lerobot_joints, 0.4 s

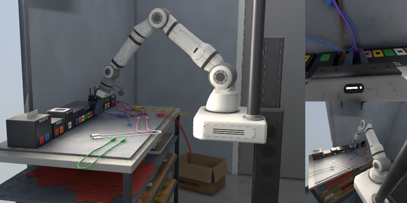R joints 8 44 97 10 18 -18, 704 -81 45, 37 0 -93, -1 100 0, 20. Torso joints 546. Base. Camera -19 1758 434, 22 -96 -17, -97 -23 0
{"j1.pos": 8.2, "j2.pos": 44.2, "j3.pos": 96.9, "j4.pos": 9.9, "j5.pos": 17.9, "j6.pos": -17.5, "grip.pos": 18, "t1.pos": 546.0, "forward.pos": 0.0, "left.pos": 0.0, "turn_left.pos": 0.0}

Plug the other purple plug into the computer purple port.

{"j1.pos": 8.2, "j2.pos": 44.4, "j3.pos": 96.4, "j4.pos": 9.2, "j5.pos": 18.5, "j6.pos": -16.8, "grip.pos": 27, "t1.pos": 546.1, "forward.pos": -0.1, "left.pos": 0.0, "turn_left.pos": 0.0}
